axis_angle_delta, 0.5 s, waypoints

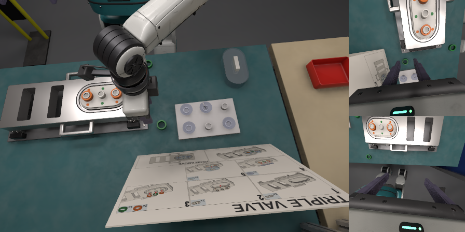R 300 -179 1119, 0 0 -100, 0 -100 0, 128. L 559 133 974, -1 0 -100, -99 -11 1, 47. Base. Camera 751 232 1476, -33 -4 -94, -3 100 -4

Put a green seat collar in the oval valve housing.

right position: 0.0 0.0 0.0
left position: 0.9 3.1 -6.4; rotation: 0.82 -0.46 0.35 0.2
base: 0.0 0.0 0.0
